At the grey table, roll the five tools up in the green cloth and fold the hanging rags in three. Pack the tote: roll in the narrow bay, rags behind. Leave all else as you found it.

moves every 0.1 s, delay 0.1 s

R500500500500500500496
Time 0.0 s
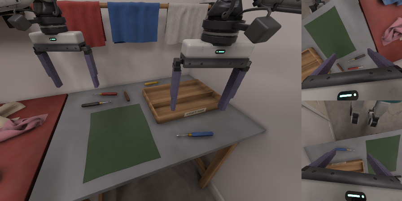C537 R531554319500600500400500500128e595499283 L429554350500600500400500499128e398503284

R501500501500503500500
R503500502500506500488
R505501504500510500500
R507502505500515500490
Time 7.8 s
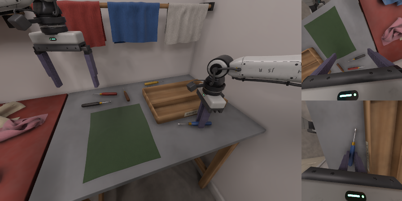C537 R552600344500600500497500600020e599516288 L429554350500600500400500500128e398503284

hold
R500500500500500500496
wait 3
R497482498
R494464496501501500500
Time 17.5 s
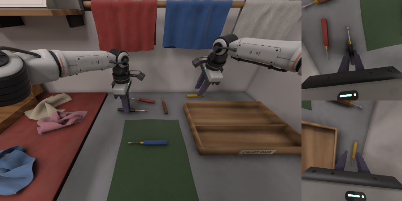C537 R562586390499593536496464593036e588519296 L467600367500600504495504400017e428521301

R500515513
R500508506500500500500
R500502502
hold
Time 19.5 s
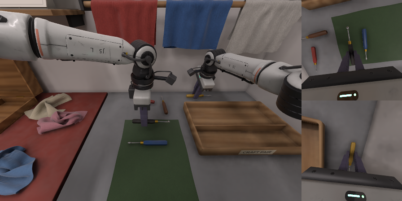C537 R562599399500594535495465594020e576530301 L492588334500600504499504400017e429503295

R500501501500500500496 L508523488
L504521495
L502516498
L500509499
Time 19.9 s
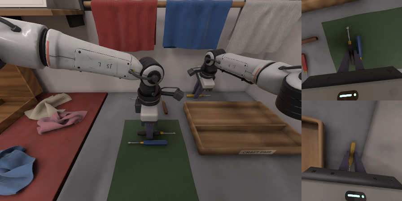C537 R563599399500594535496465594019e576531301 L497598328500600504500504400017e432506297

hold
L500500501
hold
hold
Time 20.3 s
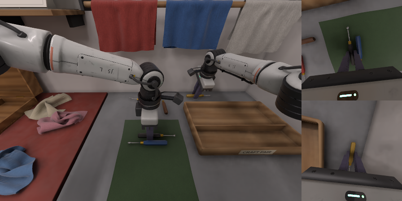C537 R563599399500594535495465594019e576531302 L497599328500600504500504400017e432506297

hold
hold
R500494498 L500500500500499500510
R500487496499499501500 L500500500500499500505
R501478493
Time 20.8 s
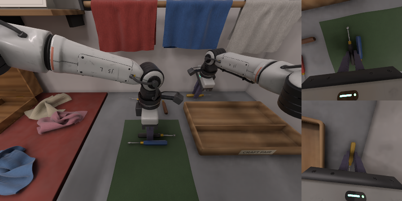C537 R563596398500594535495466594019e577529301 L497599328500600504501504400027e432506297

R500475489
R500475486499500500500
R499477483498500500500e513479491 L500498500
R499479480497500500500 L500491500
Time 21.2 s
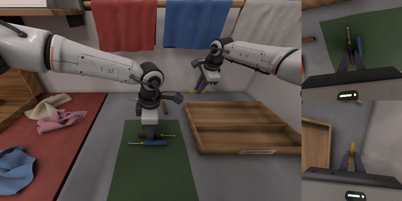C537 R562587393499594534495466594019e582523299 L497599328500600504501504400022e432506297

R499482478497501500500 L499482502500500500505
R499487475496501500500 L498476511501501500500
R499492473496500500500 L497475521502502500509
R499495472496500501500 L495480530504504499500
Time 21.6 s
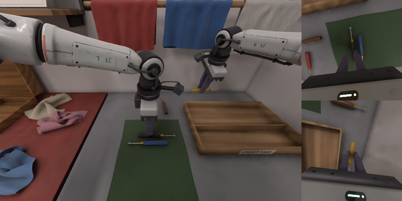C537 R562579383500596529496471595019e589515294 L496591331500600505500505400030e431503296

R498497472495501501500 L495486535505505499500
R498499471495501500500 L494491537505505499500
R498499472495501500500 L494495538505505499503e504505503
R498499471495501500500 L494498539506505499500
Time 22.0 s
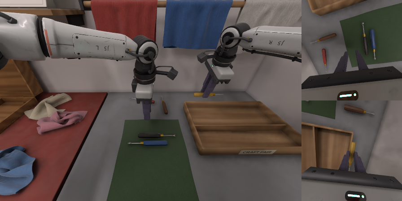C537 R561578370500597524497476597019e596512289 L494585346503599511493511401035e431505296

R498499472495500500500 L495500539507506499500
R498500471495500500500 L495502539507506499500
R498499471495501501500 L494502539506506499500
R498499471494501501500 L495504539506506500500
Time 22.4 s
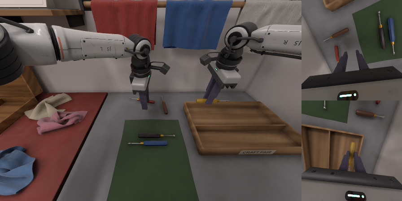C537 R560578358500599517498483599019e601510284 L491586363505598520484520403034e433509298

R497499472494501500500e506494492 L497506538506506500500
R498500475495500500500 L498509534505505500500
R498500478496500500500 L499511528504504500500
R499500483497501500500 L500512520503503500500
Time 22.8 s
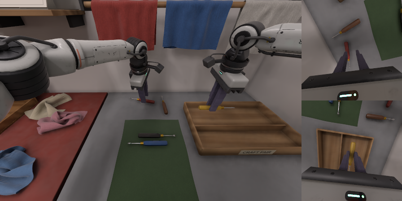C537 R559578346500600510499490600019e605508280 L489589379507596526476527407034e439517301

R499500487497501500500 L500511513
L500506507
hold
R500500500
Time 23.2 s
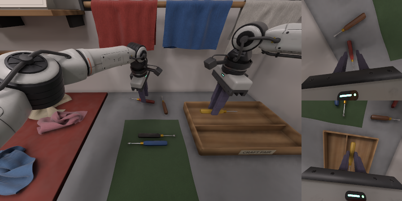C537 R559578341500600507499493600019e607508279 L489593384508596527474528408034e444523302

hold
L500501500
L501504501
L501508502500500500496
L502509503
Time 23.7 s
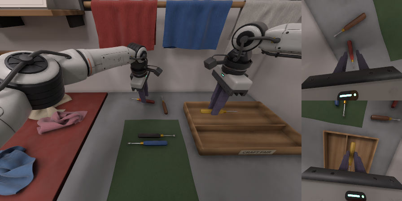C537 R559578341500600507499493600019e607508279 L490593384508596527474529408034e444524302

L501510503
L501509503501501500500
L501508503
L501506502
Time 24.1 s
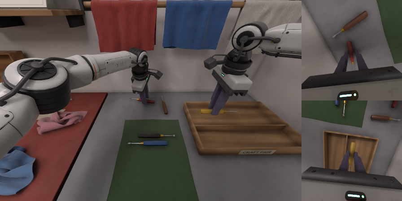C537 R559578341500600507499493600019e607508279 L490598385508596528474529408030e446527303

hold
L501501500500500500497
L501501500500500500496
L500501501500500500496
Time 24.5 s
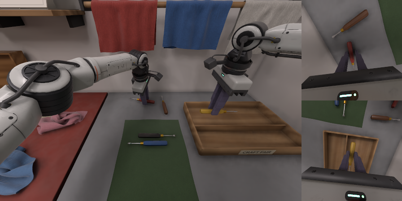C537 R559578341500600507499493600019e607508279 L490599386508596528473529408026e447528303

hold
L500500500500500500496
hold
L500500500500499500496
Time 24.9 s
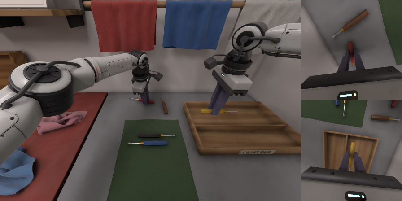C537 R559578341500600507499493600019e607508279 L490599386508596528473529408020e447528303

hold
L500500500500500500496
hold
hold
L500501501
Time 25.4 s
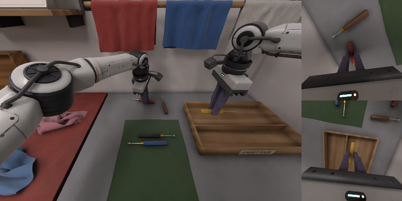C537 R559578341500600507499493600019e607508279 L490599386508596528474529408019e447528302

hold
L500501500
hold
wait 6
L500492497
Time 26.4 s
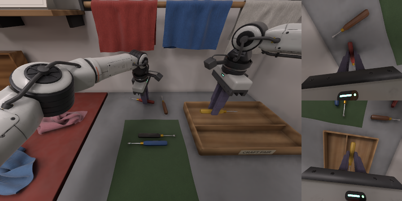C537 R559578341500600507499493600019e607508279 L490599386508596528474529408019e447528303

L500483494
L500476486499499500500
L502477477497497500500
L504481470496495500500
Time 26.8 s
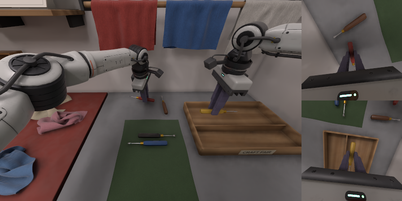C537 R559578341500600507499493600019e607508279 L491592381507596527475528407019e441520302

L507487465495494500500e490477495
L508492464494494501500e495481494
L508495463493493501500e497485495
L508498463493493501500e497488496
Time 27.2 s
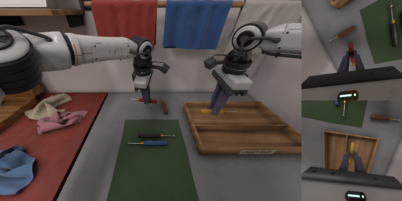C537 R559578341500600507499493600019e607508279 L494586366504598521483521404019e438511299

L508500463493494501500e498490496
L508503464493494501500e499492496
L508505464494494501500
L508508464494494501500
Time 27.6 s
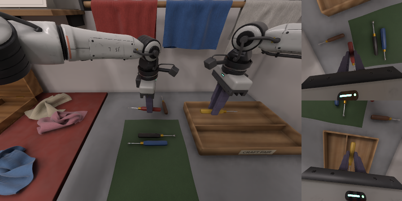C537 R559578341500600507499493600019e607508279 L497586352502599512492513401019e437508298

L507512466495495501500
L505518474496497500500
L503521483498498500500
L502520491
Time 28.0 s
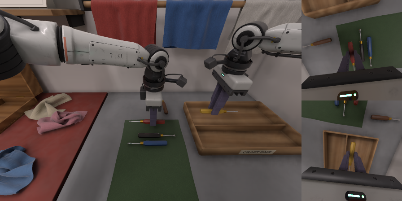C537 R559578341500600507499493600019e607508279 L500592338500600506499506400019e437507297

L501516496
L500509499
hold
hold
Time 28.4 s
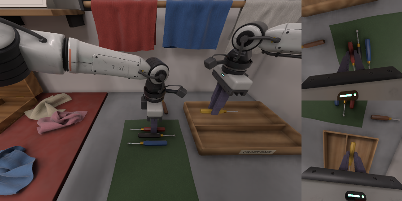C537 R559578341500600507499493600019e607508279 L500598336500600505500505400019e437509298

hold
L500500500500499500510
L500500500500499500505
hold
L500501500
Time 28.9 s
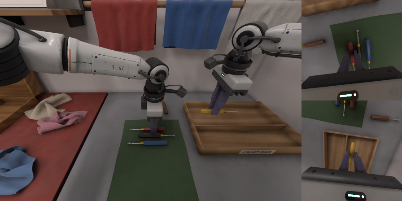C537 R559578341500600507499493600019e607508279 L500598336500600505501505400028e437509298

hold
hold
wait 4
L500494500
L499485500
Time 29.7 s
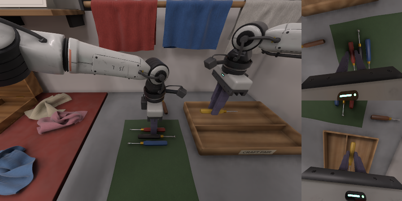C537 R559578341500600507499493600019e607508279 L500599336500600505501505400024e437509298

L493477502500500500503
L484472503
L474473504499500500506e479485492
L467480505
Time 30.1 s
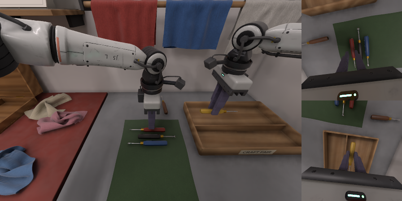C537 R559578341500600507499493600019e607508279 L497589336500600505501505400024e433505296

R496500498 L462488506499500500500
R488500495 L459494506498500500500
R478500491 L458498506498500500503
R470500488499500500500 L459500506
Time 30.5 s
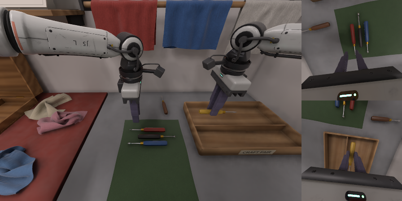C537 R555578340500600507500493600019e605507280 L478583339500600503501503400033e417503292

R466501487 L459500505499500501500
R465502486498500500500e482491509 L458500505e475501490
R465502487 L458500505499499500500e476501489
R465501488 L458500504499499500500
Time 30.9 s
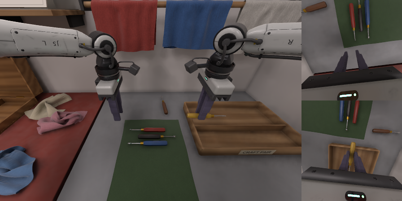C537 R543579335500600505500495600019e600505283 L462583341500600502500502400033e408504289

R464502489499500500500 L461500504499500500503
R464503489498500500500 L466500503
R464504491 L471500502499500501500
R465505491499500501500 L478500502
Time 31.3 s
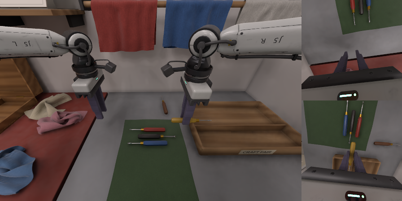C537 R527579330501600503500497600019e589502288 L445583343501600501501501400036e397505285

R465506491498500501500 L486500502
R464507493e471499510
R465510494499500500500e470500509 L499500500
R467514493
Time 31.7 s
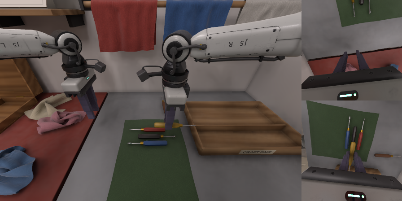C537 R511582326500600501500499600019e577502293 L439583343500600500501500400036e394506283

R471518494
R479520497500500501500
R488521498
R493517499
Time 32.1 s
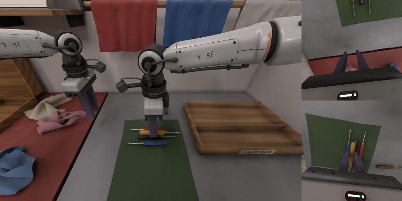C537 R498591324500600500500500600019e566507297 L439583343500600500501500400036e394506283

R496511500
R498505500
hold
hold
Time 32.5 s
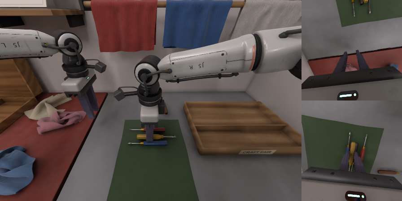C537 R496595324500600500500500600019e565508298 L439583343500600500501500400036e394506283

hold
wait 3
R500500500500500500510
R500500500500500500508
hold
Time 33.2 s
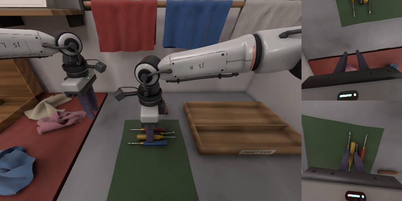C537 R497595323500600500500500600019e565508298 L439583343500600500501500400036e394506283

hold
hold
hold
hold
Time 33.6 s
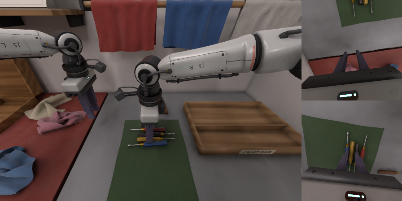C537 R497595323500600500500500600027e565508298 L439583343500600500501500400036e394506283

hold
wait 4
R501495500500499500500
R501486501500497500500
R502480503500494500503
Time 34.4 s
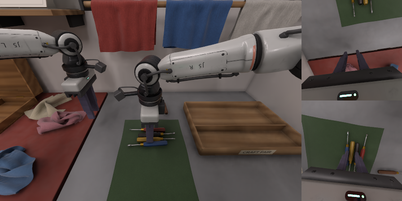C537 R497594323500600500499500600027e565508298 L439583343500600500501500400036e394506283

R503479506500489500500
R505483510500484499504
R506488514501483499500
R507492516502483500500
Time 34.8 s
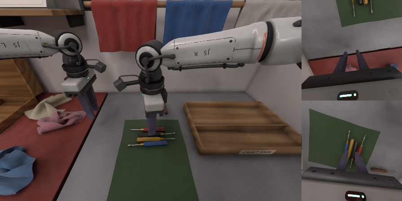C537 R498585327500600500479500598031e566506297 L439583343500600500501500400036e394506283

R507494516502482500500
R507495517502482499503e500500500
R506497518502483499500
R506497518502483499500
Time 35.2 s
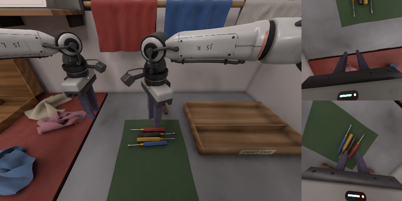C537 R502582334500600503454497589034e567507297 L439583343500600500501500400036e394506283

R507498518502483499500
R507499518502482499503
R507500518502482499500
R507500519502483499500
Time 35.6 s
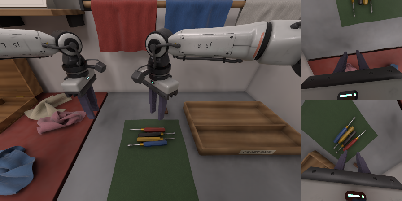C537 R504582341500600506435496576037e567509298 L439583343500600500501500400036e394506283

R507500519502483499500
R507501519502482499500
R508502520502482498500
R508503520502483498504
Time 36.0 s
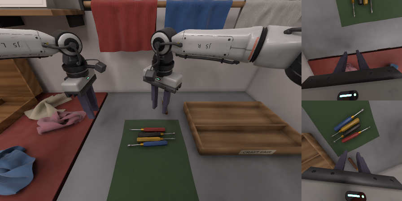C537 R507582350500600508417495555037e567512299 L439583343500600500501500400036e394506283

R507504520502483498500
R507504520502483498505
R507506520502483498500
R507506520502482498500
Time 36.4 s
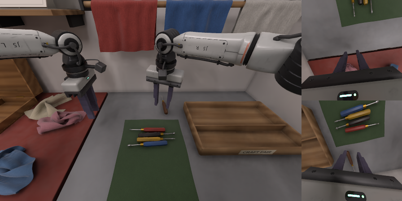C537 R511583358500599511405497532042e566515300 L439583343500600500501500400036e394506283

R507507520502482498500
R506510519502484498500
R505514517503486498500
R504516513502488498500
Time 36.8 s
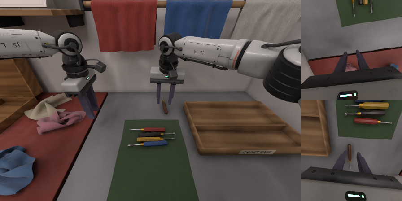C537 R514588368500599513400499503042e563521302 L439583343500600500501500400036e394506283

R503515509501491498500
R501511506501495499500
R501505503501498500500
R501501500
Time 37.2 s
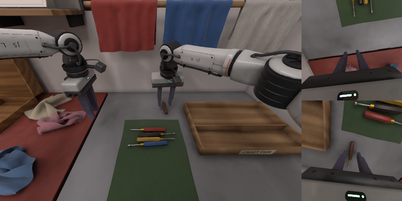C537 R515593372500599515400501492042e561524303 L439583343500600500501500400036e394506283

hold
hold
hold
R500504501
R500508502500500500496
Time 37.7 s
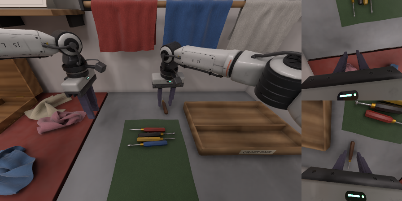C537 R515593372500599515400501491042e562524303 L439583343500600500501500400036e394506283

R500510502
R501509502
R501509502
R501509502
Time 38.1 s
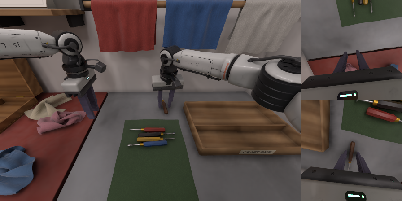C537 R515597372500599515400501491038e561526303 L439583343500600500501500400036e394506283

R501506501
hold
hold
R500499500501500500496
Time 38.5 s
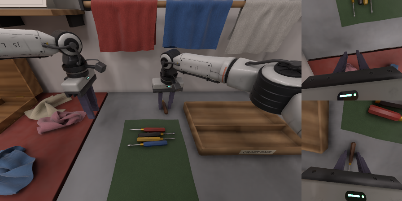C537 R515600373500599515400501491038e561527303 L439583343500600500501500400036e394506283

hold
R500500500
hold
R500500500500500500496
